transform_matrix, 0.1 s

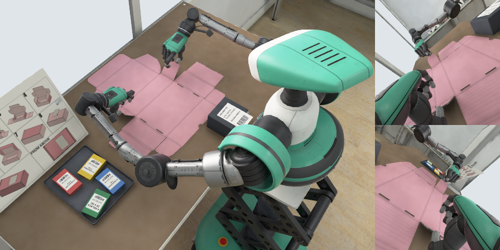R 596 -130 61, 0 28 -96, 0 96 28, 27, tips 15 19 106, 16 78 107, 6 44 74, -10 40 66, -21 39 59. L 598 163 60, 1 -27 -96, 0 96 -27, 28, tips 16 -18 106, 16 -78 108, 6 -44 75, -10 -40 66, -21 -39 60. Base. Camera -107 746 1164, 34 -49 -80, -80 -60 3
right matrix: -1.000 -0.002 0.003 0.596 -0.001 0.961 0.277 -0.130 -0.003 0.276 -0.961 0.061; gripper: 0.027; thumb: 0.015 0.019 0.106; index: 0.016 0.078 0.107; middle: 0.006 0.044 0.074; ring: -0.010 0.040 0.066; little: -0.021 0.039 0.059
left matrix: -1.000 0.003 0.011 0.598 0.000 0.963 -0.269 0.163 -0.012 -0.269 -0.963 0.060; gripper: 0.028; thumb: 0.016 -0.018 0.106; index: 0.016 -0.078 0.108; middle: 0.006 -0.044 0.075; ring: -0.010 -0.040 0.066; little: -0.021 -0.039 0.060
base: 0.000 0.000 0.000

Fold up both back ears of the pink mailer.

right matrix: -1.000 -0.005 -0.006 0.596 -0.007 0.959 0.284 -0.108 0.004 0.284 -0.959 0.066; gripper: 0.026; thumb: 0.015 0.020 0.105; index: 0.016 0.078 0.108; little: -0.022 0.039 0.059
left matrix: -1.000 0.006 0.003 0.599 0.005 0.961 -0.277 0.141 -0.005 -0.277 -0.961 0.065; gripper: 0.026; thumb: 0.015 -0.019 0.105; index: 0.016 -0.078 0.107; middle: 0.006 -0.043 0.074; ring: -0.010 -0.041 0.066; little: -0.021 -0.040 0.060
